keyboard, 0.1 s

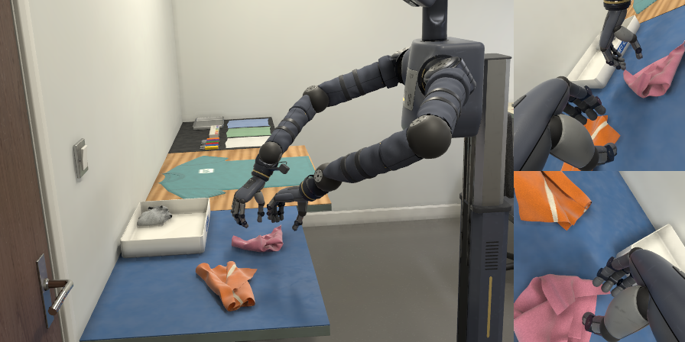R -52 662 1848, 6 100 4, -86 7 -51, 36, tips 15 21 124, 21 72 125, 4 72 125, -13 73 122, -28 74 109. L 53 593 1637, -21 96 20, 70 29 -65, 40, tips 15 -19 124, 21 -74 126, 4 -74 126, -13 -75 121, -28 -77 109. Base. Camera 748, -1 26 97, 100 6 0

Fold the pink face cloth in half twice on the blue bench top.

R> d11 r10 w16 k1 e1 j1 L> a5 f2 w9 x1
